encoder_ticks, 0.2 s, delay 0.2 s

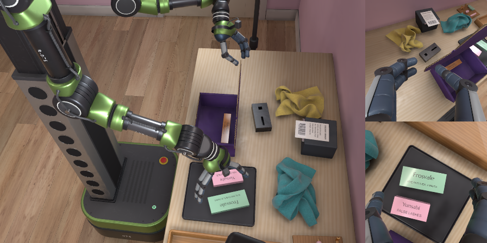R joints 5 -5 77 16 -30 120, 504 -288 75, 21 -37 -91, -82 -58 5, 126, tips 0 -91 135, 12 90 137, -12 90 136. L joints 16 0 88 58 -100 28, 527 175 217, 54 -42 -73, -56 -82 6, 36, tips 0 27 145, 12 -26 147, -12 -26 147. Torso joints 838. Base. Camera 546 -830 1175, -16 58 -80, 99 15 -9
2100,1992,2923,2234,1705,3408,126,0,-91,135,12,90,137,-12,90,136,2234,2050,3046,2707,913,2370,36,0,27,145,12,-26,147,-12,-26,147,838,0,0,2048

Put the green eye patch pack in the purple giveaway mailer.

2056,2055,2791,1866,1815,3831,126,0,-92,134,12,91,136,-12,91,135,2234,2049,3048,2707,912,2370,36,0,27,145,12,-26,146,-12,-26,146,838,0,0,2048
